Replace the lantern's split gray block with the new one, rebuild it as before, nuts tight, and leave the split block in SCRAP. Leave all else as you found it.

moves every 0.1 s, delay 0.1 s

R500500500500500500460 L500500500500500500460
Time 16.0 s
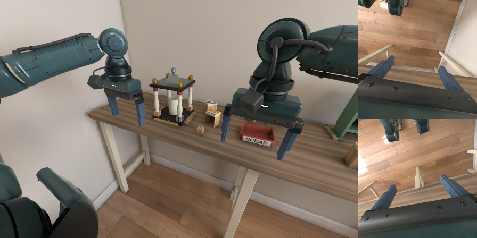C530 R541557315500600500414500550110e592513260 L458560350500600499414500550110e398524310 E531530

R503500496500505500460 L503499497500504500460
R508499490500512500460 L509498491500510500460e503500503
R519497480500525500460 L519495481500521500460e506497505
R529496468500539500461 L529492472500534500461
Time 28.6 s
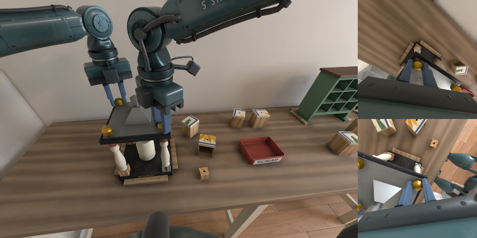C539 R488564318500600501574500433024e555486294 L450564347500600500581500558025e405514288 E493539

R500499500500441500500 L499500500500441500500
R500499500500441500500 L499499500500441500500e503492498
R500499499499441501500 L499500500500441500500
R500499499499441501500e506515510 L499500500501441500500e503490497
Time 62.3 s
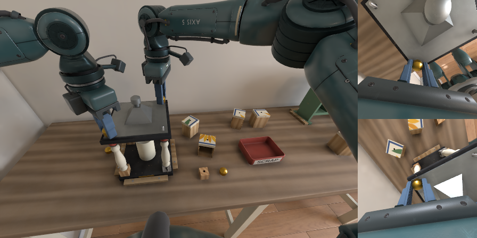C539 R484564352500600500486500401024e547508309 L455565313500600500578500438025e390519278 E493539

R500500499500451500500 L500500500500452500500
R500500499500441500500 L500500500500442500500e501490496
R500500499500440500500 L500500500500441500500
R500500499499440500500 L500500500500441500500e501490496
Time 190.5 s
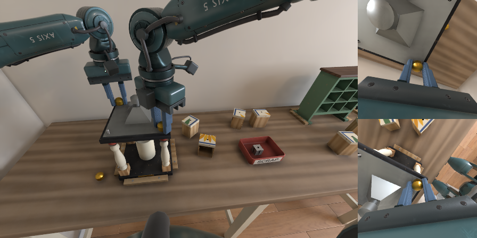C539 R488564318500600500567500426025e556486294 L450565348500600500402500481025e404520289 E493539

R500500500500537499500 L500500500500537500500
R500500500500514500500 L500500500500514500500
L501500500500504500500
hold
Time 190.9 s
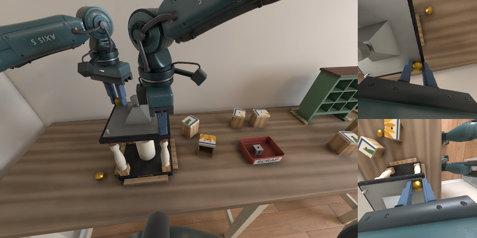C539 R488564318500600500519500402025e552481289 L450565347500600500406500534025e404521290 E493539

R500500501500501500515 L501500500500501500515
hold
R500500500500500500500 L500500500500500500500
R500497499 L499497500
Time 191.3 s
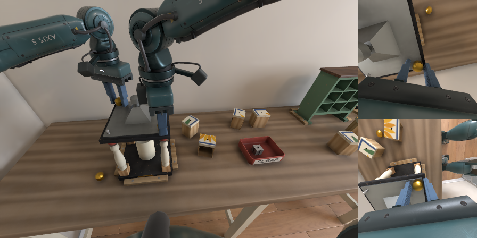C539 R488564319500600500518500402036e552481289 L451565347500600500406500535038e404521290 E493539

R500492500 L499493500
R500485500 L500485500
R502481502500496500500 L499480499500496500500
R511486511500478500500 L496485492500478500500
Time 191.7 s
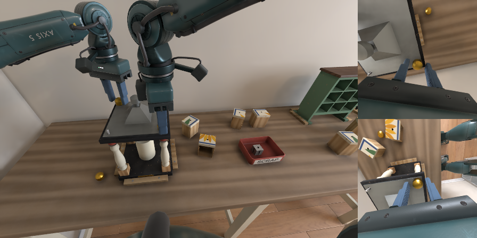C539 R488561318500600500518500402039e552480288 L450562347500600500406500535040e405520290 E493539

R520495521500459500500 L493495484500458500500e486491488
R525500526500449500500 L490501480500448500500e481492485
R525500527500446500500 L490500479500446500500e481493484
R525500526500445500500 L490500479500445500500e483494484
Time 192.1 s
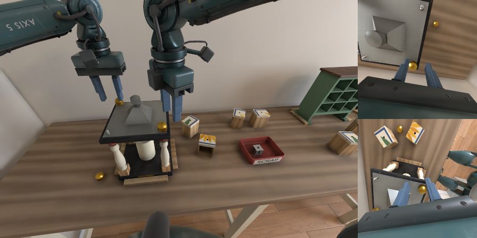C539 R496557326500600500564500423039e561485293 L448558342500600500401500484040e400516285 E493539

R526501527500445500500 L490500479500444500500
R526501527500445500500 L490500479500445499500
R525500527500446501500e519519510 L490500479500445499500
R525500526500445501500 L490500479500445500500
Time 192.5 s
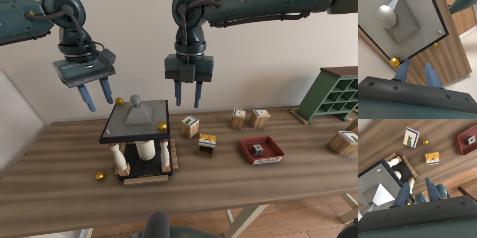C539 R507557337500600500600500493039e572495300 L444558333500600501444501417040e393514278 E493539

R525502525501445500500 L491500479500445500500e488492482
R523505523501445500500 L491500479500445499500e488492481
R520508521500445500500 L490500479500445499500e488494481
R517512518500446500500 L490501480499445500500e489496483
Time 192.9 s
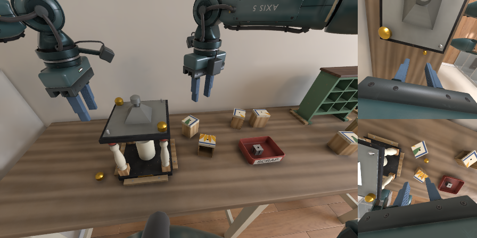C539 R516558347500600500580500560039e578503304 L440558324500600501512501401040e387511270 E493539

R514516515500446500500 L491503482499445500500e490496483
R511520512500445501500 L492505484500445500500e491496484
R509525509500445501500 L493507486500445500500e492497486
R506529506501445500500 L494510489500445500500e494498489
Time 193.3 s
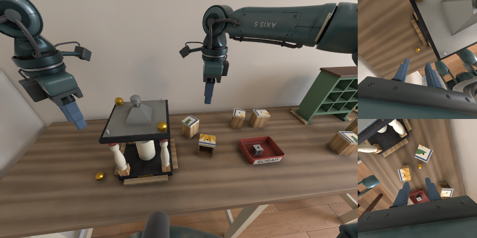C539 R523565355500600499502501600039e581512307 L436559315500600500586500449040e383509263 E493539

R503533503501445500500 L496513491500445500500e496499491
R500535501500445500500 L497516494500444500500e496500493
R500536500500446501500 L498518496500444500500e498499496
R500536500500446501500 L499520498500445500500e499499498
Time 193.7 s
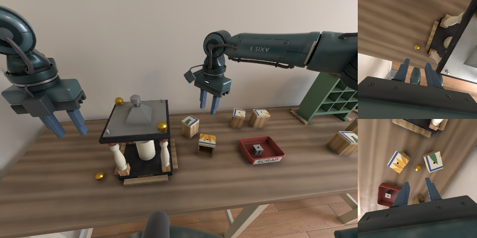C539 R525579357500600500428500570039e583520310 L434565311500600500596500528040e381509259 E493539

R501537500500446500500 L500522499500445500500e500499500
R500535500500448500500 L500523500500445500500e501499502
R500532500500452500500 L500524500500447500500e501500503
R500524500500464500500 L500531500500454500500e499509506
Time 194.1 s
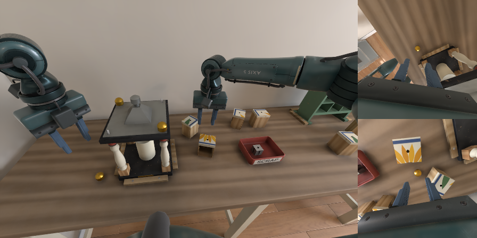C539 R525594357500600500400500499039e584529311 L434574311500600500545500589040e381509259 E493539

R500515499500477500500 L500539500501465500500e497518509
R499507500500489501500 L499547500500480500500e497520512
L500549500e498524514
L501540500e496525510
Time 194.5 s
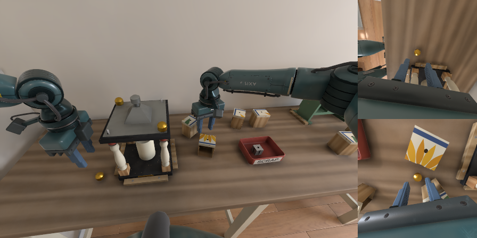C539 R525602357500600500408500461039e584533312 L434591311500600500494500600040e380515263 E493539

L500526500e498517506
L500511500
L500503500
hold
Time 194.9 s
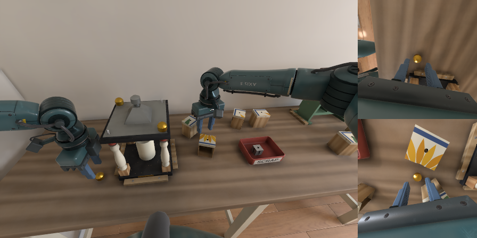C539 R525602357500600500408499461039e584533312 L434603311500600500494500600040e380522266 E493539

hold
R500505500500500499497 L500505500501500500497
R500512500 L501511500
R500520500 L501518500
R500523500 L501522501
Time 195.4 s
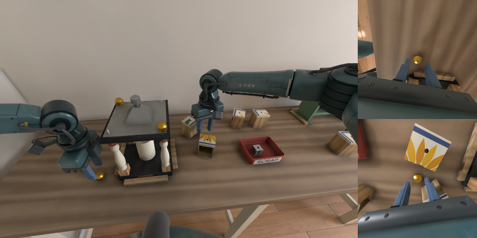C539 R525604357500600500408500461036e584534312 L434605311500600501494499600037e380523267 E493539

R500521500 L500520501e500515505
R500515500 L500515500e499515503
R500508500 Le499509501
L500502500
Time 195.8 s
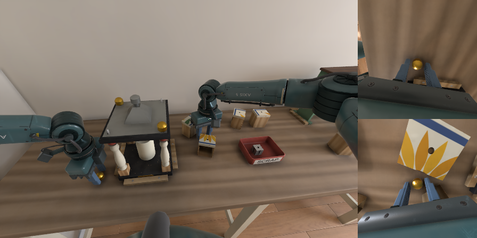C539 R525612357500600500408500461036e583538313 L434613311500600500494500600037e380528269 E493539

hold
hold
R500500500500500500483 L500500500500500500483
hold
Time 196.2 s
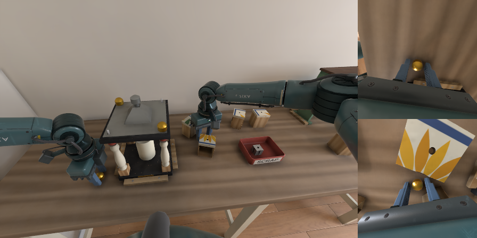C539 R525613357500600500408500461036e583539313 L434614311500600501494499600037e380529269 E493539

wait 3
L500500500500500500494
R500500500500500500494
hold
hold
R500491500500499500500 L500492500
R500481500500498500500 L500482500500499500500
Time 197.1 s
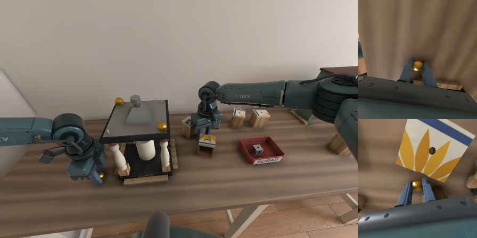C539 R525613357500600500408500461025e583539313 L434614311500600501494499600025e380529269 E493539

R500465500501497500500 L500467500500497500500
R500451501500496500500e503475496 L500455500500496500500
R500443500500495500500e503473495 L500447500500495500500
R500440500500494500500e501474495 L500443499499495500500
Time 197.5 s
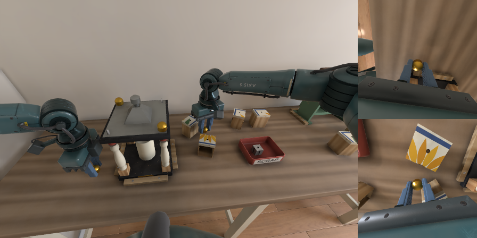C539 R525599357500600500410500457025e584532312 L434601311500600501490499600025e378524265 E493539

R500440500500494500500e498473495 L500442500499495500500
R499440500500494500500 L500443500499495500500
R494441500500494500500 L501443500500495500500
R487445499499494500500 L506445501500495500500e509477497
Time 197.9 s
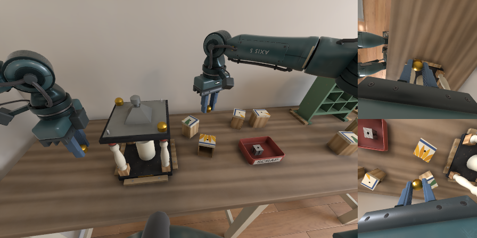C539 R525573357500600501414500449025e584521310 L434576311500600500482500598025e379515261 E493539

R470458499500493500500 L520453503500494500500e518474507
R454472498500493500500 L534465505500494500500e525474516
R444487497500493500500 L544485507500494500500
R441497497500494500500 L546500507500495500500
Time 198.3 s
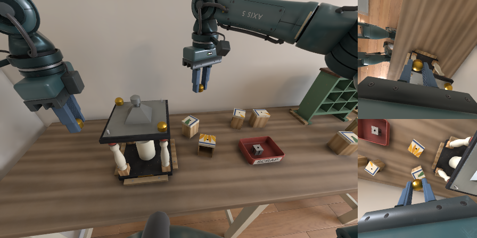C539 R513555356500600500419500441025e572513311 L442556312500600500474500597025e385505263 E493539

R442504497500495500500 L535508506500497499500
R447506498501495501500 L521509504500498499500
R461508498501496501500 L509506502
R477509499
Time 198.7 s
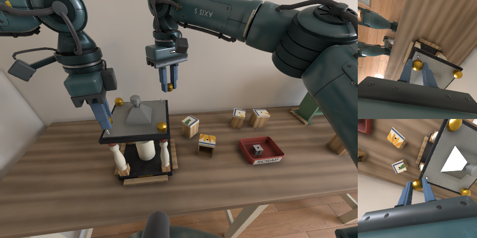C539 R488555354500600500425500434025e549514312 L457557314500600500469500595025e396501272 E493539

R490505500500499500500
hold
hold
hold
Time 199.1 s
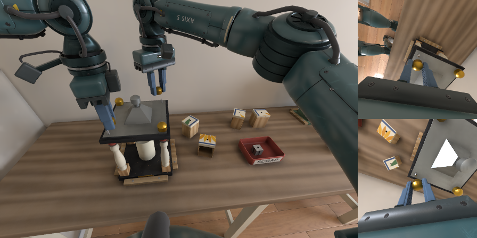C539 R482557354500600500426500433025e543515312 L458558315501600500469500595025e396501272 E493539

R503503497 L497502499
R505505495 L494505498
R506506494 L493506498
R506506494 L493505498
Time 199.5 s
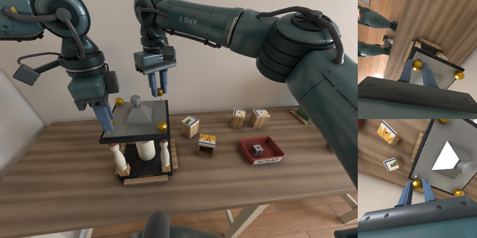C539 R483558353500600500426500433025e546515312 L457559314501600500469500595025e395502272 E493539

L496503498
R501501499 L498502499
R500503500 L500503500
R500505500 L500504501
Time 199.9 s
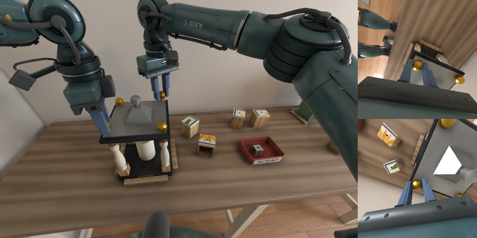C539 R485560351500600500426500433025e549516313 L455561314501600500469500595025e393503271 E493539

L500503501
R500501500
R500500500
hold
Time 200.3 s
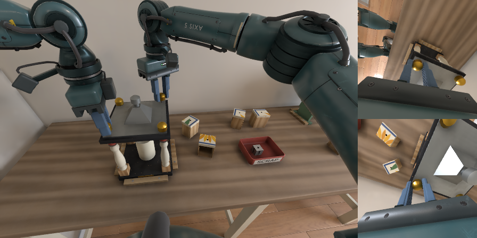C539 R485561351500600500426500433025e549516313 L455562314501600500469500595025e393503271 E493539

L500500499
R500503500e501498499 L500503499
R500506500500504500500 L500506500500504500500
R500504500500524500500 L500505500500525500500
R500502500500547500500 L500502500500547500500
R500501500500558500500 L500500499500558500500e498510504
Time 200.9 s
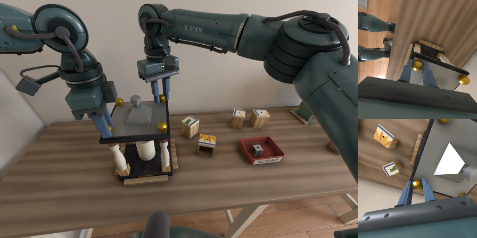C539 R485563351500600500417500444025e549516313 L455564314501600500483500599025e392505272 E493539

R501501500500559499500 L500500500500560501500
R501501500500559499500e499491496 L500500500500560501500
R501501500500560500500 L500500500500560500500
R501501500500560500500 L500500500500560500500
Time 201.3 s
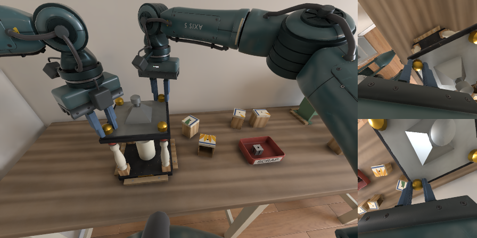C539 R485563352500600501401499516025e549513312 L455563314501600500556500583025e391509274 E493539

R501501500499560499500 L500500500500560500500
R501501500499559499500 L501500500500560500500e499509504
R501501499499559500500 L501500500500561500500
R501501499500559500500e498490495 L501500500500560500500
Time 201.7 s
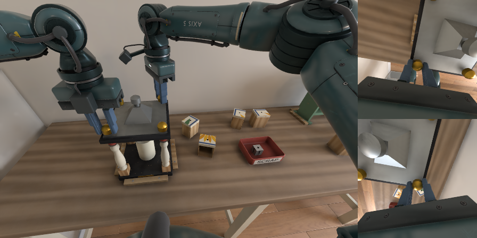C539 R484563352500600501460499592025e548510311 L455564314501600500600499498025e390515276 E493539

R501501499499560499500 L501500500500560500500
R501501499499560499500 L501500500500561500500e501507504
R501501499499560499500 L501500500500561500500
R501501499499559500500 L502500500500560500500
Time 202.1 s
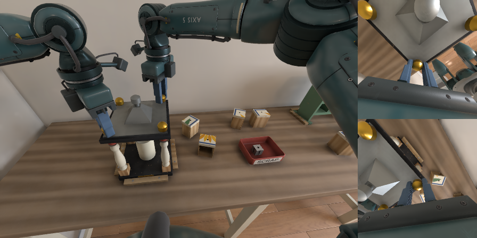C539 R485563352499600501545500589025e547506309 L455563314501600500561499421025e390519277 E493539

R501501499499559500500 L502500500500560500500
R501501498499560499500e494490493 L502500500500561500500e500507503
R500501498499560499500 L501500500500561500500
R500501498499559499500 L502500500500560500500
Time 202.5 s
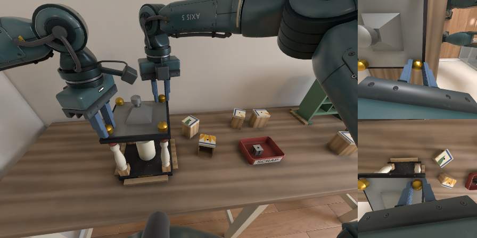C539 R485563352499600501595501533025e545503307 L454564314500600500487500401025e390522279 E493539

R500501498499559500500 L502500500500560500500e500508503
R500501498499560499500e497497497 L502500499500561499500
R500501498499559499500e500502501 L501500499500560500500
R500501499499559500500 L501500499500560500500e500500500
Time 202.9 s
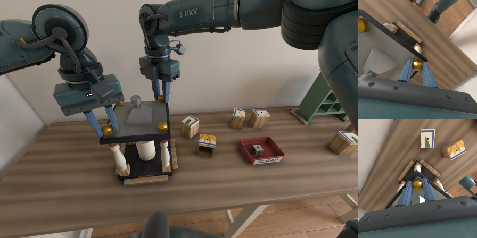C539 R485563352500600501579501438025e543500304 L455564314500600500410500457025e390526280 E493539

R500501499499560500500e499501500 L501500499500561500500e498496499
R500501499499560499500 L501500499500561500500
R500501499499556499500 L501500499500556500500
R500501499499535499500 L501500499500535500500
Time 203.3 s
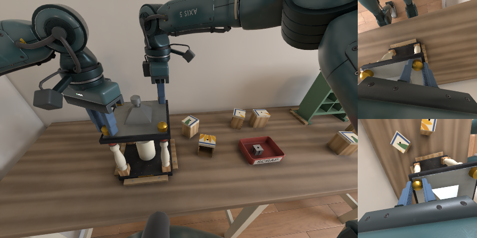C539 R485563352499600501502501400025e543500304 L455564314500600500410500544025e390526280 E493539

L500500499500513500500
R500501499500502500500
hold
hold
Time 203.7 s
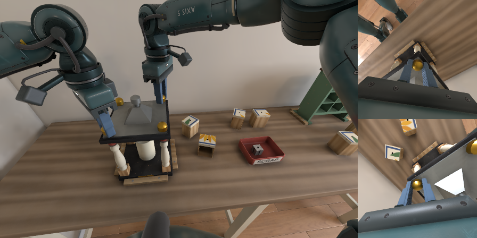C539 R485563352500600501471501404025e542498303 L455564314501600500428500570025e390528281 E493539

R500501500500474500510 L500500500499475500510e500493498
R500501500500449500506 L500500500499450500506
R500501500500439501500 L500500500500440500500
R500500500500440501500 L500500500500440500500
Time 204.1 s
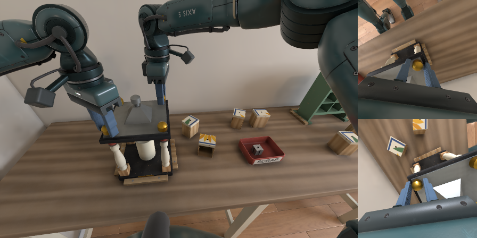C539 R485563352500600500496500400030e543500304 L455564314501600500413501550034e390526280 E493539

R500500500500440500500 L500500500500439500500e499490496
R500500501500439500500 L500500500500439500500
R500500501501439500500 L500500500500440500500
R500500500501440501500 L500500500500440500500
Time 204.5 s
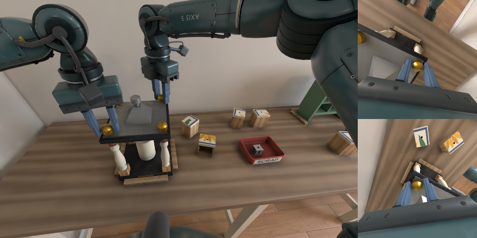C539 R485563352500600500575500434031e546504308 L455564314500600500407500464031e390522279 E493539

R500499500500440501500 L500500500500439500500e500489496
R500500500500440500500 L500500500500440500500
R500500500500439500500 L500500500500440500500
R500500500500439500500 L500500500500439500500
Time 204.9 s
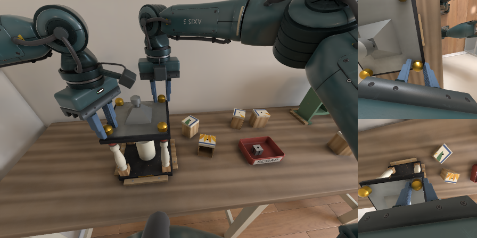C539 R485563352500600500596500529031e548508310 L455564314500600500481500402031e390519278 E493539

R500500500500440500500e502505502 L500500500500439500500e501489495
R500500500500440500500 L500500500500440500500
R500500500500439501500 L500500500500440500500
R500500500500440501500 L500500500500440500500
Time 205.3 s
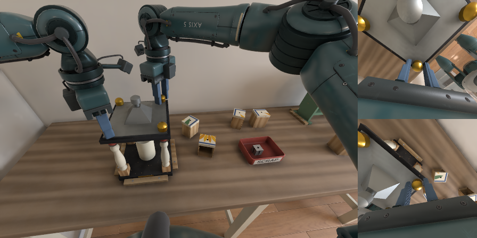C539 R485563352500600500537500593031e548511311 L455564314501600500565499424031e390514276 E493539

R501500500500440500500 L500500500500439500500e502488495
R500500500500439500500 L500500499500439500500
R500501500500439500500 L500500500500439500500
R500500500501440500500 L500500500500440500500
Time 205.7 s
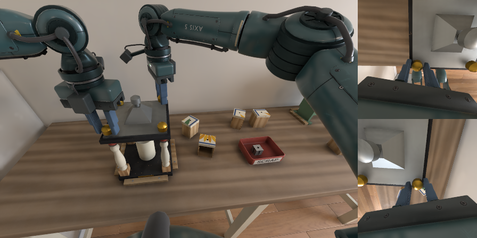C539 R485563352500600500461500592031e549515313 L455564314501600500600499492031e391510274 E493539

R500500500500440501500e501503501 L500500500500440500500e504486494
R500500500500440500500 L500500500500440501500
R500500500500440500500 L500500500500440500500
R500500500500447500489 L500500500500447500489
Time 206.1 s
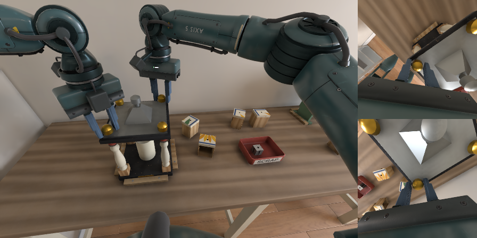C539 R485563352500600500401500517031e550517313 L455564314501600500561500580031e393505272 E493539

R500500500500489500500 L499500500500489500500
R500500500500534500500 L500500500500534500500
R501500500500556500500 L500500500500556500500e496510504
R501500500500562500500 L500500500500561500500
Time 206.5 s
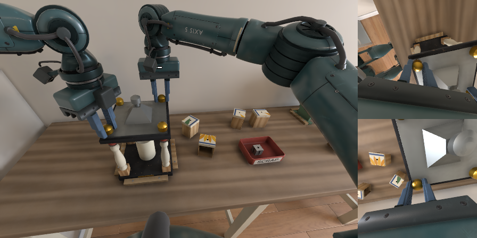C539 R485563352499600500400499496025e550518314 L455564314501600500544500590025e393504272 E493539

R501500500499562500494e499491497 L500500500500561500494
R501500500499562499500 L500500500500560500500
R501500500500561499500 L500500500500560500500
R501500500500561499500 L500500500500561500500e498509504
